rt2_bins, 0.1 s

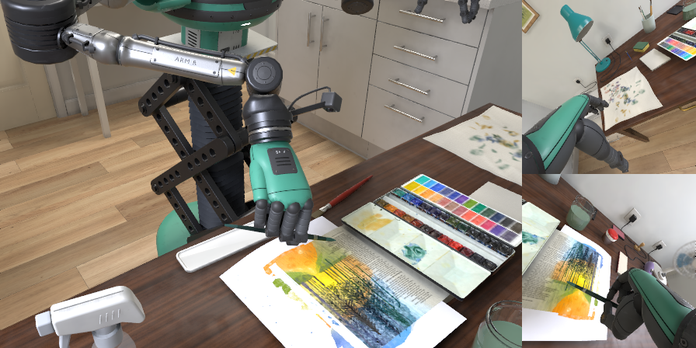R 543 -374 838, -4 -11 -99, 89 -45 1, 0, tips 18 35 106, 19 53 108, 6 44 67, -10 42 59, -22 40 54. L 407 330 999, 0 0 -100, -100 0 0, 96, tips 15 12 123, 21 -106 124, 4 -106 125, -13 -107 122, -28 -104 102. Base. Camera 863 -753 1270, -58 60 -55, 72 69 0

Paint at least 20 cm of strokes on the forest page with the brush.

0 132 129 125 140 121 121 255 128 128 128 128 128 128 128 128 128 128 128 128 128 128 128 128 128 128 128 128 128 0 128 128 128 128 128 128 128 128 128 128 128 128 128 128 128 128 128 128
